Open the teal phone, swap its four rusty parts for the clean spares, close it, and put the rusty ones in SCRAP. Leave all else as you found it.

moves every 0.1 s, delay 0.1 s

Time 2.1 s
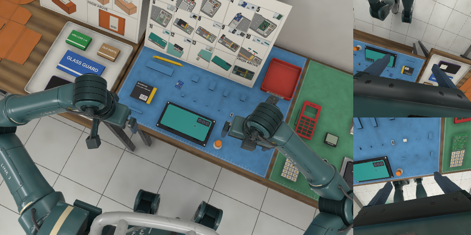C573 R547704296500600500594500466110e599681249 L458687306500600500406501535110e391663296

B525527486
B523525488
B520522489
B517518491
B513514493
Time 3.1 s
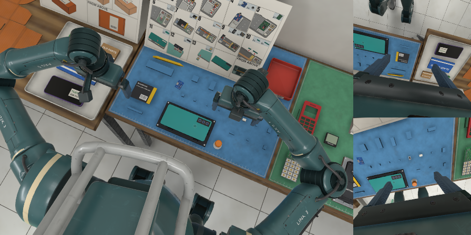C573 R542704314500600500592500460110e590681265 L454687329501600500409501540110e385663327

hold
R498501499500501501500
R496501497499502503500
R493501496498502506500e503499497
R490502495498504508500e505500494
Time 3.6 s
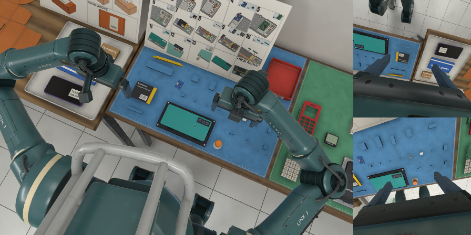C573 R541704313497600499591503458110e591682265 L454687329501600500409501540110e385663327

R488501492497505510500e505501493
R485500490496506512500e506501492
R481500488495508514500e507501491
R479498487493510516500e507501490
R477494485491511518500e508502488
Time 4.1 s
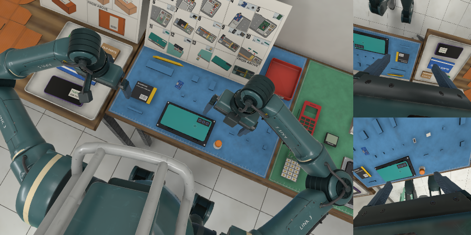C573 R532705307474596494583519447110e594682261 L454687329501600500409501540110e385663327

R476490483489513520500e508501487
R474486482486515521500e509500486
R474480482483517522500e509501485
R475475483481518523500e509502483
R476469484478519525500e509500482
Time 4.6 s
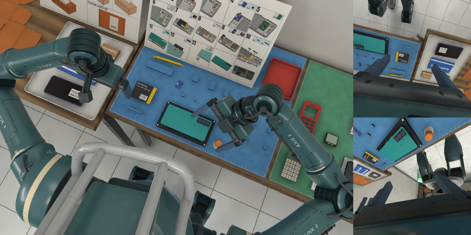C573 R520698299441579484558528423110e598682254 L454687329501600500409501540110e385663327

R479464487474519526500e509501481
R483458491470520526500e509501480
R489454497467520526500e509499479
R495452502463521527500e508499478
R502452509461520527500e507500478
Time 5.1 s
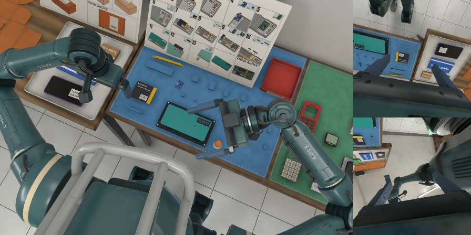C573 R509674293404526486512490401110e603682243 L454687329501600500409501540110e385663327

R509453516460519528500e506501478
R516454524460519529500e506498478
R523459533462520529500e506495479
R530466540465522528500e505493481
R537476545468524526500e504492483
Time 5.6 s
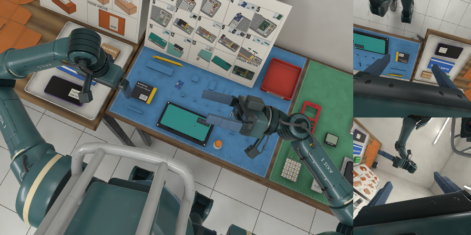C573 R516652303404479518501430428110e607681231 L454687329501600500409501540110e385663327

R542489546469525523500e504491483
R545502543469525520500e503493484
R547515537467524518500e502495484
R545527529466522516500
R542537520466520515500e502493484
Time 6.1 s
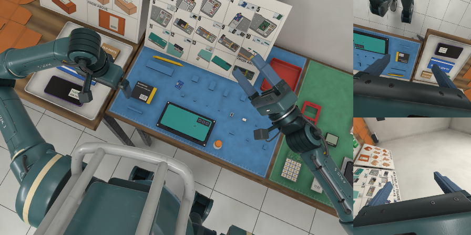C573 R541650329441478578519403486110e609676222 L454687329501600500409501540110e385663327

R538543510466518513500e501495485
R532550500465515512500e501493485
R525551491465513511500e501494486
R519550482465511510500
R513548475467509509500
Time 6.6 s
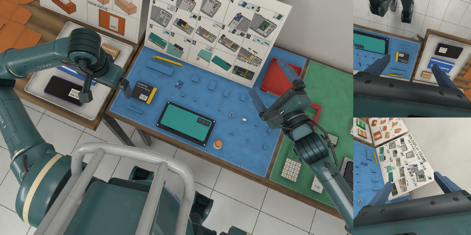C573 R559676330467526591544419539110e610672214 L454687329501600500409501540110e385663327

R508545469469507509500
R503539465470505508500
R499533463472503507500
R497528463475501507500
R495522464477500507500
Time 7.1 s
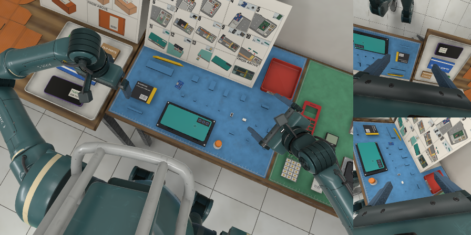C573 R561698311468568566559460570110e609670207 L454687329501600500409501540110e385663327

R494517465480500506500
R494513468483499505500
R494510472485499504500
R495506478488499503500
R496504482490498503500
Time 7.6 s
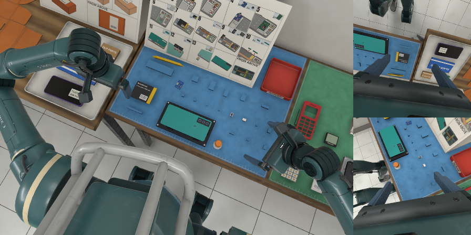C573 R558706294460583540561491579110e609669203 L454687329501600500409501540110e385663327

R497502487493499502500
R498501493496499501500
R499501497
hold
hold
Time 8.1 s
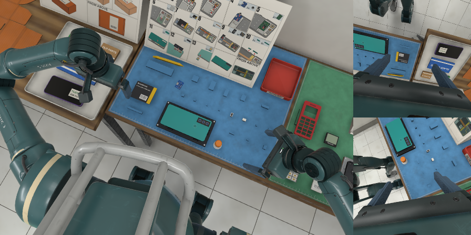C573 R557707289457585532559500581110e609669202 L454687329501600500409501540110e385663327

hold
L504504504499496500460e502499501
Re500497501 L508507508498491501460e504495502
L511510512497487501460e506493503
L514513515497484501460e507493504
R500500500 L515514517497482501460e510493505
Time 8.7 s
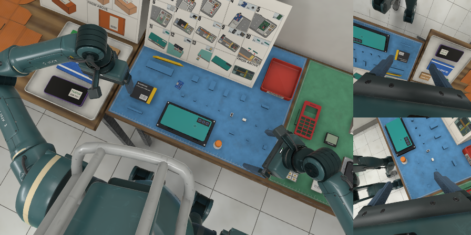C573 R557707289457585532559500581110e609669202 L457690333500600497404501529089e387661328

L516514517497482500460e510494505
L515514517497482500460
L515514517496482500460
L516515517496482499461
L515514517497483499500
